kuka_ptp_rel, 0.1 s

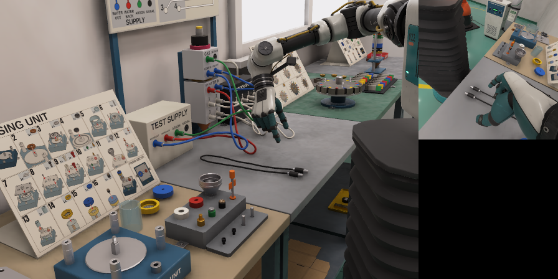R joints -14 87 108 119 -74 -50, 284 -394 116, -42 3 -91, 37 92 -14, 50, tips 15 2 124, 15 91 126, 7 43 74, -10 40 66, -21 39 59. Torso joints 335. Base. Camera 430 850 548, 5 -94 -34, -100 -4 -4

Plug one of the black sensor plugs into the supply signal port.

PTP_REL {A1 -1.09, A2 -2.83, A3 -0.46, A4 -0.82, A5 0.08, A6 -2.40}
GRIP(49.8)
